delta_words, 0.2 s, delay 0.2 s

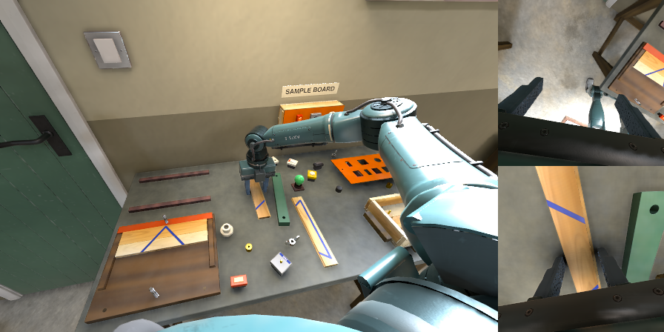R 26 497 480, 0 100 0, 98 0 20, 51. L -511 221 125, 0 100 0, 88 0 48, 110. Base. Head -28 39. Camera 509, 0 63 78, 100 0 0

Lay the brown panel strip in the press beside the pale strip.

R close 50
